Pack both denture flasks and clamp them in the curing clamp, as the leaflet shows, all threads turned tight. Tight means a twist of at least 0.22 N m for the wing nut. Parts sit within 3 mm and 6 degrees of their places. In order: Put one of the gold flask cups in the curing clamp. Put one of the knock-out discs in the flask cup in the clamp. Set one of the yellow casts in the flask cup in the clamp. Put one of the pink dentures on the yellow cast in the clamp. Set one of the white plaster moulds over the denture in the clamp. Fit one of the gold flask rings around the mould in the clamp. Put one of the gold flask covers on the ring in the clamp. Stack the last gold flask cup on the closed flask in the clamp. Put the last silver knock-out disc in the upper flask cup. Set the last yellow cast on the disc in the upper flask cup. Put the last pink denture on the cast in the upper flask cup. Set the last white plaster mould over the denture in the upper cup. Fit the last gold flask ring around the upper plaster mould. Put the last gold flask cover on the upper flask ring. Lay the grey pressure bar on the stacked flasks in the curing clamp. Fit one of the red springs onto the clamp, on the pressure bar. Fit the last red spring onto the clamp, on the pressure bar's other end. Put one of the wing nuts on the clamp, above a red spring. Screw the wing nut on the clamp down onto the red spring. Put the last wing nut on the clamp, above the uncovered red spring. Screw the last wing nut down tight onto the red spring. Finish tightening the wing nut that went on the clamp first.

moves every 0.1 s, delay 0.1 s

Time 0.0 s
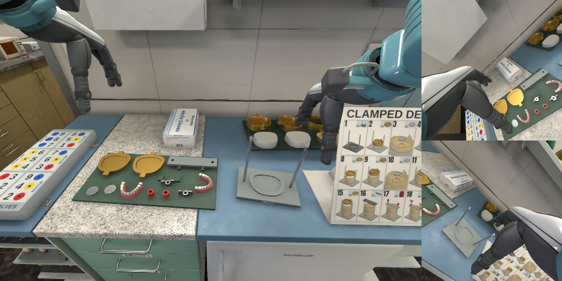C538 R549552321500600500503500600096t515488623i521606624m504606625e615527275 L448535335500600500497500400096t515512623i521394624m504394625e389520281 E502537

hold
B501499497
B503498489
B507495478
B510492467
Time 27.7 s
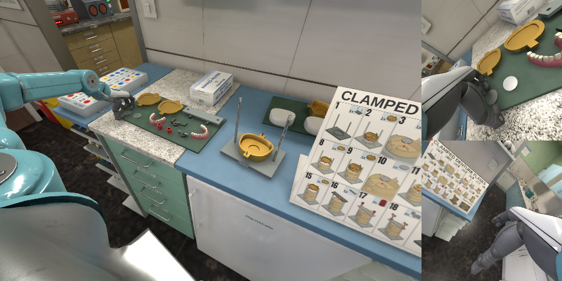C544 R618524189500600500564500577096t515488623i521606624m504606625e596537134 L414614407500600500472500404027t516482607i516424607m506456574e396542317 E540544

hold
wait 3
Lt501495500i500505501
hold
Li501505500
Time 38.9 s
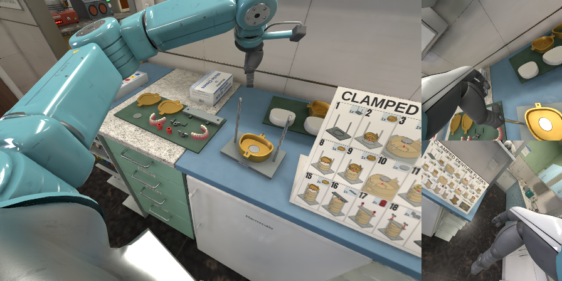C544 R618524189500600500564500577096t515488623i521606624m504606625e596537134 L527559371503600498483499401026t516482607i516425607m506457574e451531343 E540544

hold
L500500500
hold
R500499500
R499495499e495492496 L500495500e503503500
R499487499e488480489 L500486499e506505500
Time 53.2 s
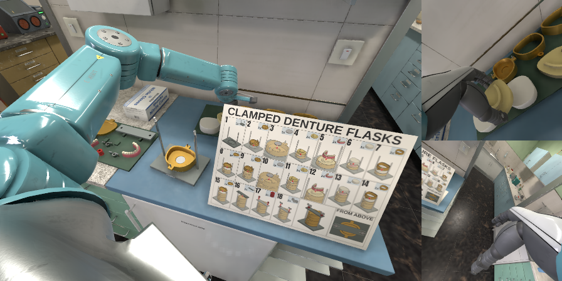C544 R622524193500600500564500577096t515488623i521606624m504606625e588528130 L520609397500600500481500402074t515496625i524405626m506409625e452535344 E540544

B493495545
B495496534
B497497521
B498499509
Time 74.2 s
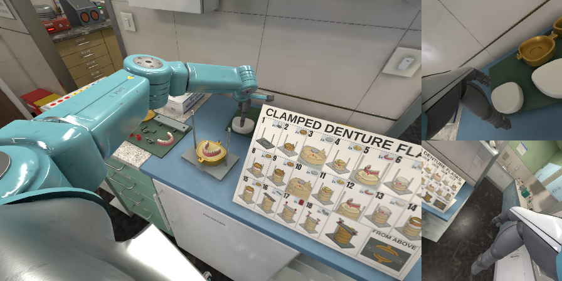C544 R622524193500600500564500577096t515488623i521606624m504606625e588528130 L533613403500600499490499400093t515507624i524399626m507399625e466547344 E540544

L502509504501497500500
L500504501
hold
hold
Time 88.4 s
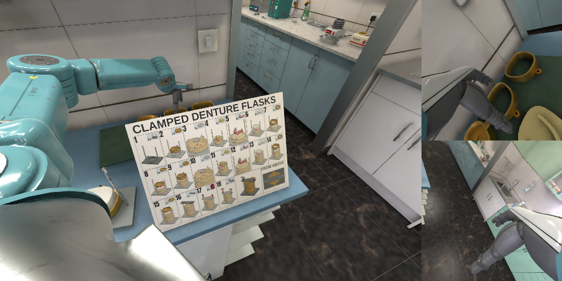C544 R622524193500600500564500577096t515488623i521606624m504606625e588528130 L465609415500600500501500400096t515512623i524396625m507394626e420544337 E540544

L497508504
hold
hold
hold
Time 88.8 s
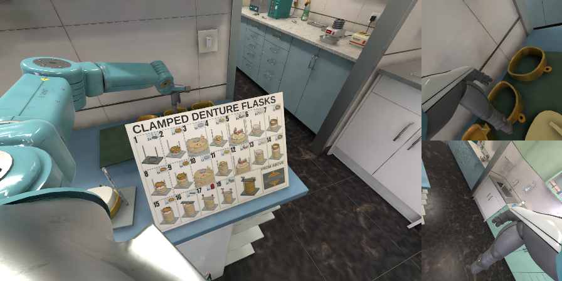C544 R622524193500600500564500577096t515488623i521606624m504606625e588528130 L463614419500600500503500400096t515513623i524394624m507394626e422545338 E540544

hold
L500509499500501501500
L501517499
L501519499
L501514500
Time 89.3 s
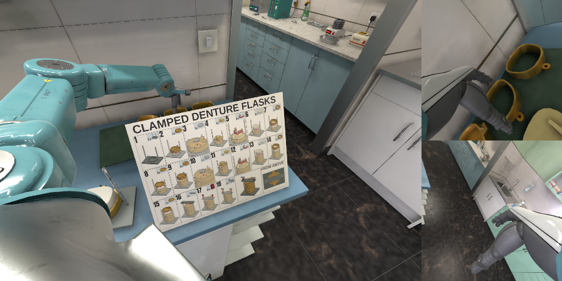C544 R622524193500600500564500577096t515488623i521606624m504606625e588528130 L463617419500600500503500400096t515513623i524394624m507394626e423547338 E540544

L499508500
hold
hold
hold
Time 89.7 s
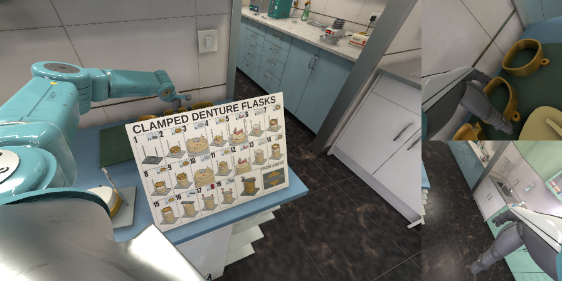C544 R622524193500600500564500577096t515488623i521606624m504606625e588528130 L463622419500600500503500400096t515513623i524394624m507394626e424548338 E540544

Lt500491501m500504499
hold
Lt500492501m500504500
Lt500494500m500506500
Lt500499500
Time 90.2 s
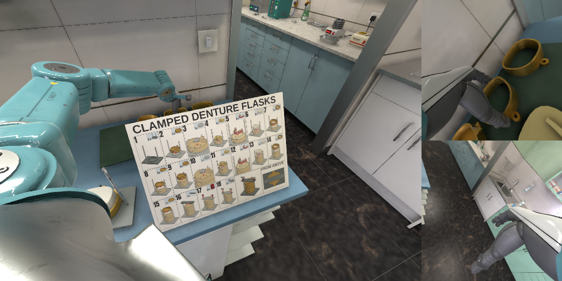C544 R622524193500600500564500577096t515488623i521606624m504606625e588528130 L463622419500600500503500400092t515504624i524394624m506399625e424548338 E540544

Lm500505500
Lt500492501i500503501m500502500
Lt500481501i500508502m500507500
Lt501471500i499513503m500512500
Lt501470499i499513503m500514500
Lt501469499i499514504m500517500
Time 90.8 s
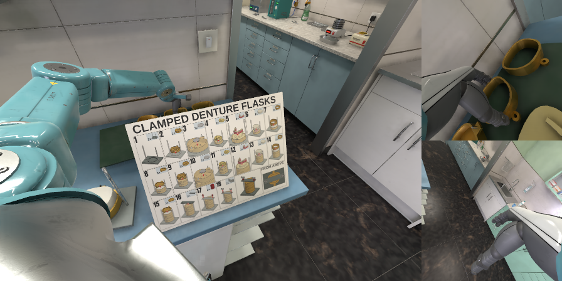C544 R622524193500600500564500577096t515488623i521606624m504606625e588528130 L463622419500600500503500400087t515500624i524396625m506402625e424548338 E540544

hold
hold
Lt501470498
hold
L500497500
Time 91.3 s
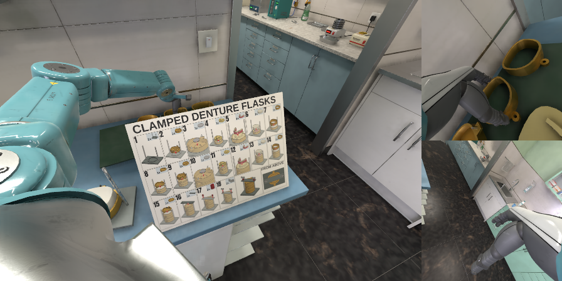C544 R622524193500600500564500577096t515488623i521606624m504606625e588528130 L463622419500600500503500400086t515500624i524396625m507402625e424548338 E540544

L500490500
L501480501
L501469500
L500463500
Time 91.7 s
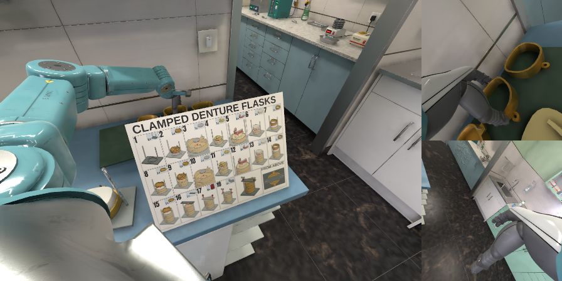C544 R622524193500600500564500577096t515488623i521606624m504606625e588528130 L463617419500600500503500400086t515500624i524396625m507402625e423547338 E540544

L500463500e494487498
L500470500e496490499
L500479500e498493500
L500488500
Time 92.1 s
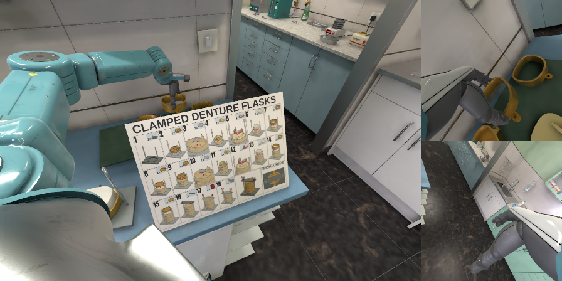C544 R622523193500600500564500577096t515488623i521606624m504606625e588528130 L463603419500600500503500400086t515500624i524396625m507402625e420542337 E540544

hold
hold
hold
B499499503
B497497512
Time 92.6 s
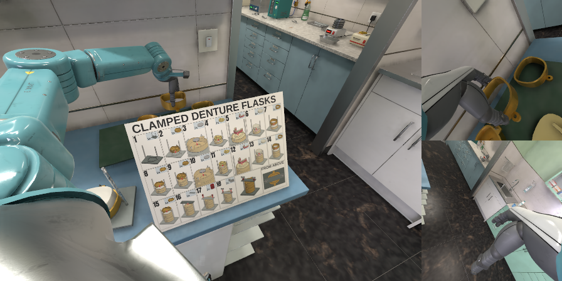C544 R622523193500600500564500577096t515488623i521606624m504606625e589528130 L463601419500600500503500400086t515500624i524396625m507402625e420541336 E540544

L500498499 B494494525
B490491538
B487487549
B485485558
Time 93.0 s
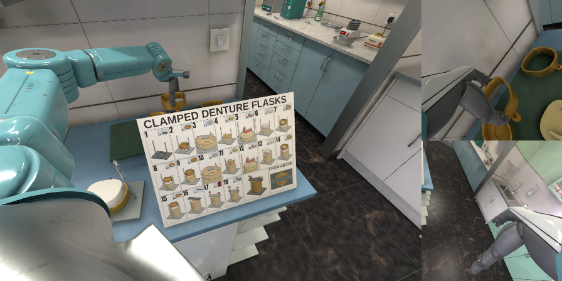C545 R622523193500600500564500577096t515488623i521606624m504606625e589528130 L463601419499600500503500400086t515500624i524396625m507402625e420541336 E540544

B484483566
B483482571
B482481574
B481481575
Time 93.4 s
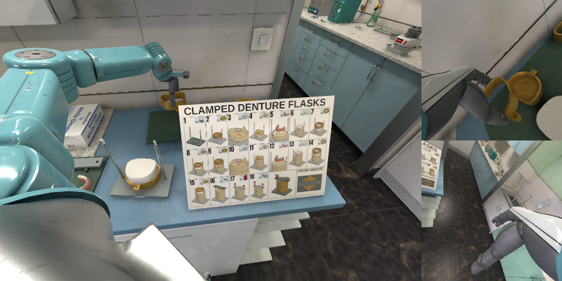C544 R622523193500600500564500577096t515488623i521606624m504606625e589528130 L463601419500600500503500400086t515500624i524396625m507402625e420541336 E540544

B482481573
B483482568
B485484562
B487487553
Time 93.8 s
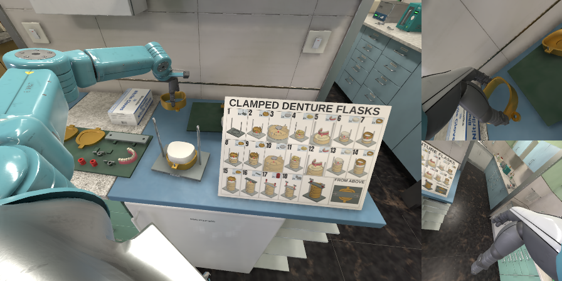C544 R622523193500600500564500577096t515488623i521606624m504606625e589528130 L463601419500600500503500400086t515500624i524396625m507402625e420541336 E540544

B489489543
Lt502470498m499516499 B492492531
B495496518
B498499506
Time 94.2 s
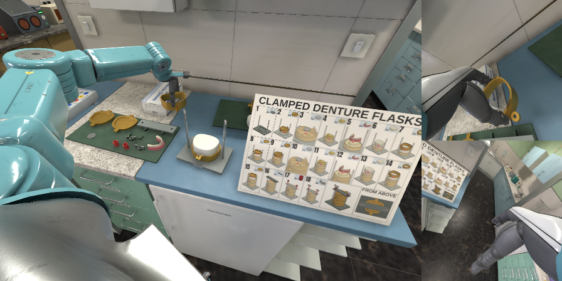C544 R622523193500600500564500577096t515488623i521606624m504606625e590528130 L463601419500600500503500400086t515500624i524396625m507402625e419541335 E540544

hold
hold
hold
hold
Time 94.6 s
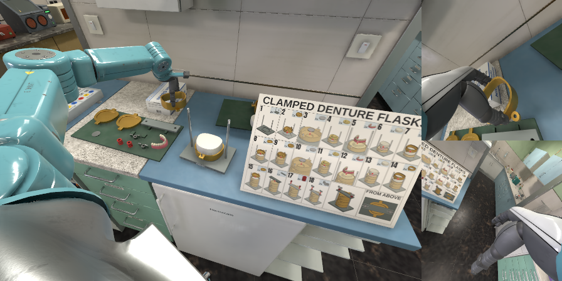C544 R622523193500600500564500577096t515488623i521606624m504606625e589528130 L463601419500600500503500400086t515500624i523396625m506402625e420541336 E540544

hold
L513498494500506500500
L527497487500514500500
L539496481500521500500
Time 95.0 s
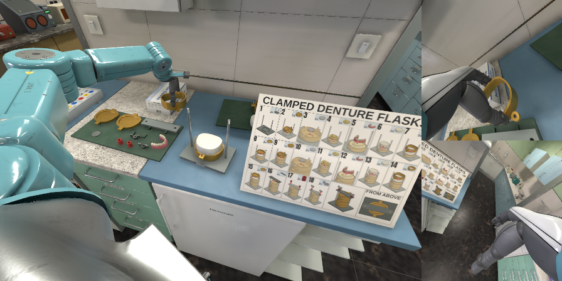C544 R622523193500600500564500577096t515488623i521606624m504606625e589528130 L465601418500600500500500400086t515500624i523396625m506402625e420541336 E540544

L544495479500526500500
L545495477500529500500
L542496475500529500500
L539496469500529499500
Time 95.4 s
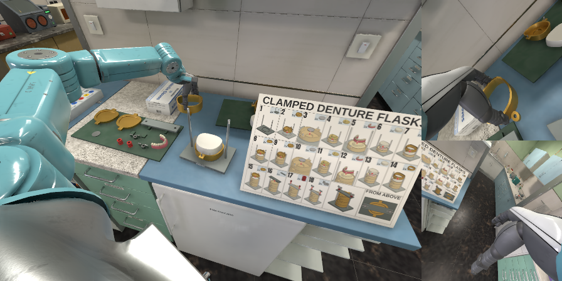C544 R622523193500600500564500577096t515488623i521606624m504606625e589528130 L482600409499600500464500407086t516500624i523396625m506402625e421541337 E540544

L536496464500528499500e498497499
L527497457500523500500e494496497
L518497452500516500500
L508498449500509499500
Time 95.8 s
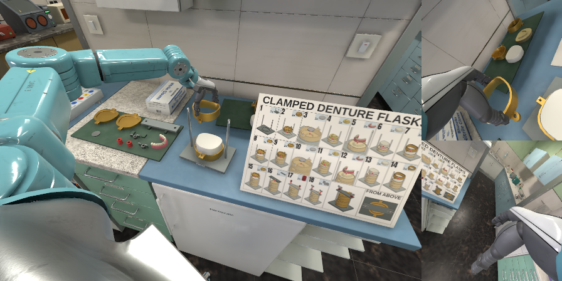C544 R622523193500600500564500577096t515488623i521606624m504606625e589528130 L497599394500600501431500428086t516500624i523396625m506402625e420540337 E540544

L500500449
L497502452499500500500
L497504458
L499507472
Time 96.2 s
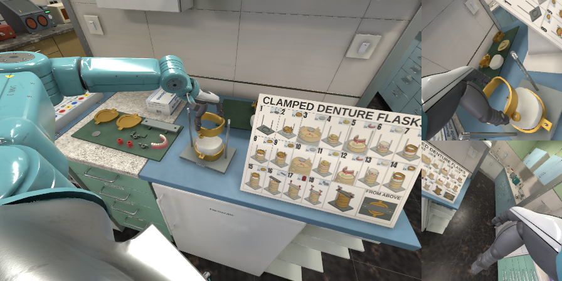C544 R622523193500600500564500577096t515488623i521606624m504606625e589528130 L498599373500600501426501433086t516500624i523396625m506402625e412541332 E540544

L499509485t500470498i500514503
hold
L500501499
hold
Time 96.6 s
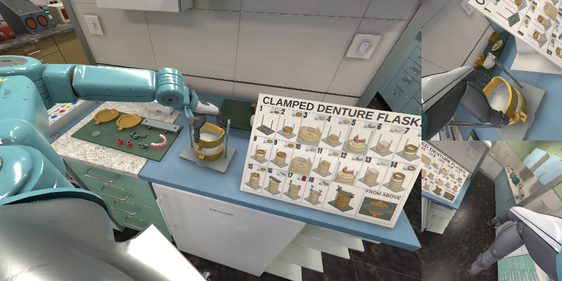C544 R622523193500600500564500577096t515488623i521606624m504606625e589528130 L498603365500600500426500433086t515500624i523396625m506402625e410542330 E540544

hold
L500499500
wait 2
L501499500501499500500
L502501500501497500500
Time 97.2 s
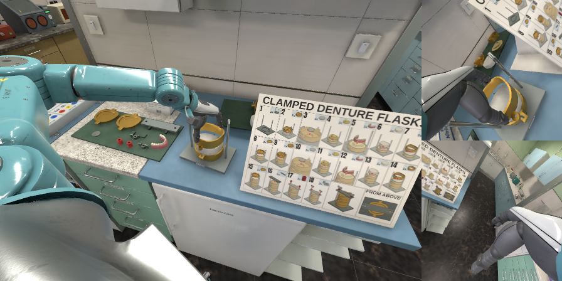C544 R622523193500600500564500577096t515488623i521606624m504606625e589528130 L498603365500600500426500433086t515500624i523396625m506402625e410542330 E540544

L502503500501496500500
L500504500
L499504499
L499504499
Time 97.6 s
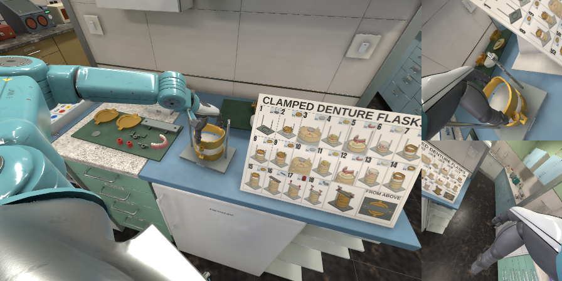C544 R622523193500600500564500577096t515488623i521606624m504606625e589528130 L498604366500600502429501430086t515500624i523396625m506402625e411542331 E540544

L500505500
L501505500
L500504500
L500504500
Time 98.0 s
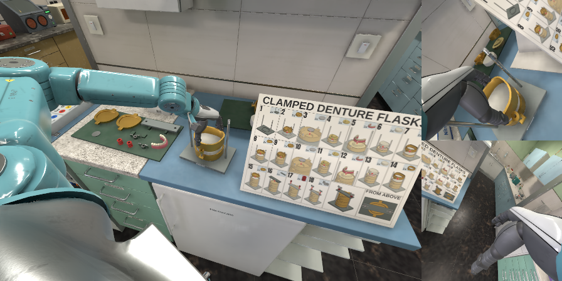C544 R622523193500600500564500577096t515488623i521606624m504606625e589528130 L498607365500600502428501430086t515500624i523396625m506402625e411543331 E540544

L500505500
L500505500
L500504500
L500504499
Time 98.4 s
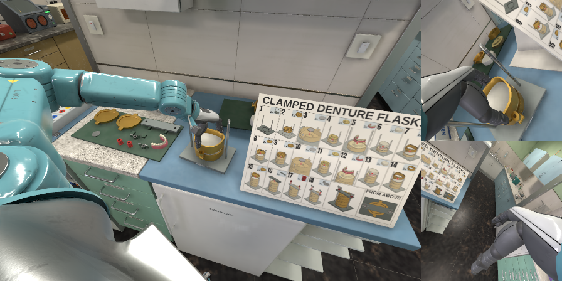C544 R622523193500600500564500577096t515488623i521606624m504606625e589528130 L498609366500600501429501430086t515500624i524396625m506402625e412544332 E540544

L500505499
L500505500
L500504500
L500502500
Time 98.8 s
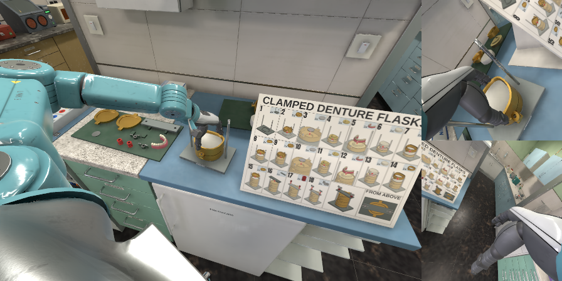C544 R622523193500600500564500577096t515488623i521606624m504606625e589528130 L498612365500600501429501430086t515500624i524396625m506402625e412544332 E540544

L500503500
Lt502470498i500513503m500517499
L500499500
hold
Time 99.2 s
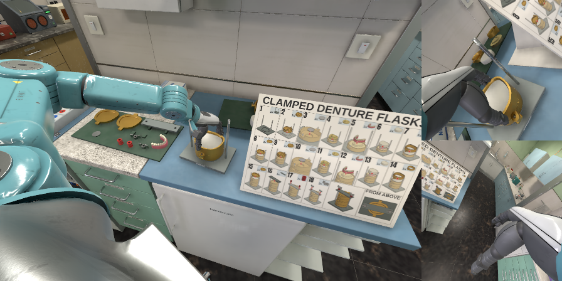C544 R622523193500600500564500577096t515488623i521606624m504606625e589528130 L498612366500600501429501430086t514500624i524396625m506402625e412544332 E540544

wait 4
L500500500t502479500i499509502m500512500
Lt500494501i500502501m500503500
Lt500501500i500499500m500499500
Lt500501500i500499500m500499500
Lt500501500i500499500m500498500
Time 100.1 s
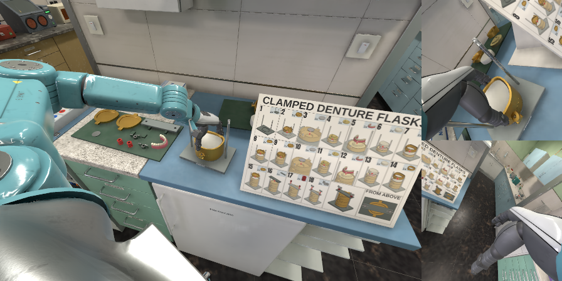C544 R622523193500600500564500577096t515488623i521606624m504606625e589528130 L498612366500600501429501430089t515502624i524395624m507401625e412544332 E540544

Lt500501500i500499499m500498500
Lt500507499m500494500
Lt500510499
Lt501507499
Lm500501500
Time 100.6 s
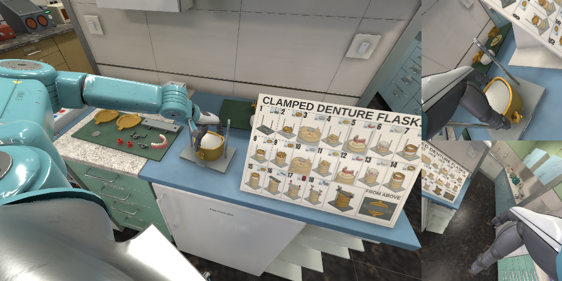C544 R622523193500600500564500577096t515488623i521606624m504606625e589528130 L499612366500600502429501430096t515509623i524395625m507395625e412544332 E540544

Lm500501500
hold
Li500497499
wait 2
L500500500i500499500
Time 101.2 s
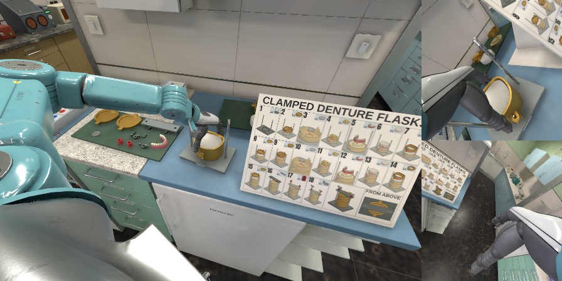C544 R622523193500600500564500577096t515488623i521606624m504606625e589528130 L498612366500600502429501430096t515512623i524393624m507395625e412544332 E540544

Li500501500
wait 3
Li500501501
hold
hold
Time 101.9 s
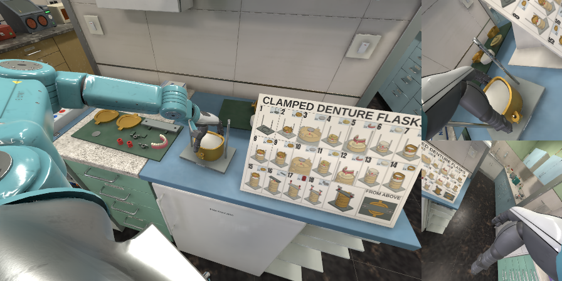C544 R622523193500600500564500577096t515488623i521606624m504606625e589528130 L498612366500600502429501430096t515511623i524394624m507395625e412544332 E540544

hold
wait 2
L500498500
L500488500
L498475501500498500500
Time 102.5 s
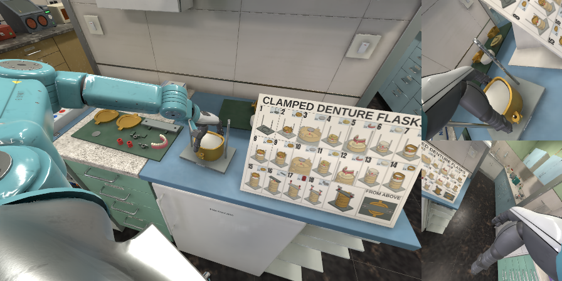C544 R622523193500600500564500577096t515488623i521606624m504606625e589528130 L498611366500600502429501430096t515511623i524395625m507395625e412544332 E540544

L494461503500495500500
L487455506500493501500
L474462512499491500500
L463476519499489500500
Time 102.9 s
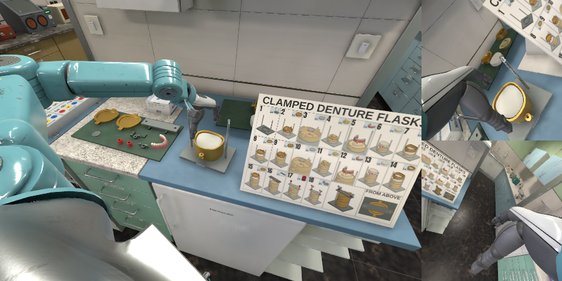C544 R622523193500600500564500577096t515488623i521606624m504606625e589528130 L494595367500600502434501425096t515512623i524395625m507395625e409542330 E540544

L455492523500489500500
L453504524500489500500
L453512523500488500500
L453515523500487501500
